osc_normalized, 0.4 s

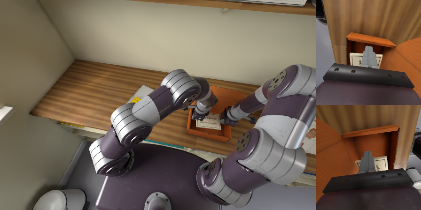R 396 -302 109, 15 -1 -99, -99 1 -15, 0. L 389 -135 107, 7 4 -100, 100 -2 7, 0. Base. Head 12 58. Camera 9 12 792, 52 11 -85, 21 -98 0

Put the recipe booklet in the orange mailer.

[0.024, -0.129, -0.028, 0.000, 0.000, 0.000, 1.00, 0.026, -0.130, -0.030, 0.000, 0.000, 0.000, 1.00, 0.000, 0.000, 0.000, 0.000, 0.000]
